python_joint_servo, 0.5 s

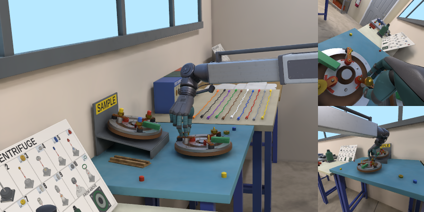R joints 24 84 262 35 -94 -106, 729 -188 924, 1 -1 -100, 15 99 -1, 31, tips 15 25 122, 24 70 123, 7 70 123, -8 32 78, -18 32 70. Torso joints 700. Base. Camera 369 1379 1369, 28 -94 -21, -96 -27 -4
arm.servo_j([0.416, 1.469, 0.262, 0.614, -1.634, -1.852])
arm.gripper.move(0.031)
arm.move_thumb(0.015, 0.025, 0.122)
arm.move_index(0.024, 0.070, 0.123)
arm.move_middle(0.007, 0.070, 0.123)
arm.move_ring(-0.008, 0.032, 0.078)
arm.move_little(-0.018, 0.032, 0.070)
torso.move(0.700)
base.move(0.000, 0.000, 0.000)

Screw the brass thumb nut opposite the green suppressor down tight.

arm.servo_j([0.344, 1.477, 0.326, 0.395, -1.993, -2.441])
arm.gripper.move(0.030)
arm.move_thumb(0.014, 0.025, 0.122)
arm.move_middle(0.007, 0.071, 0.122)
arm.move_ring(-0.008, 0.031, 0.078)
arm.move_little(-0.018, 0.032, 0.071)
